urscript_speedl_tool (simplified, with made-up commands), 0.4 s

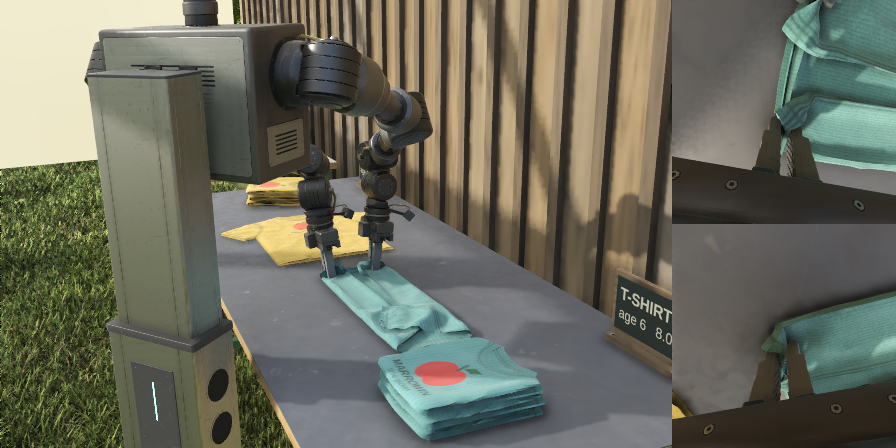R 77 657 1782, -8 99 -12, 36 -8 -93, 9. L -37 657 1738, 15 99 -4, 35 -9 -93, 8. Base. Camera 673, -1 29 96, 100 3 0

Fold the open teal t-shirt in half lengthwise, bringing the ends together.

right: speedl(in_tool([-0.004, 0.015, -0.040, 0.14, -0.04, -0.01]), a=5)
right: rq_move(236)
left: speedl(in_tool([0.005, 0.013, -0.041, -0.10, -0.04, 0.07]), a=5)
left: rq_move(236)
set_base([0.000, 0.000, -0.002])
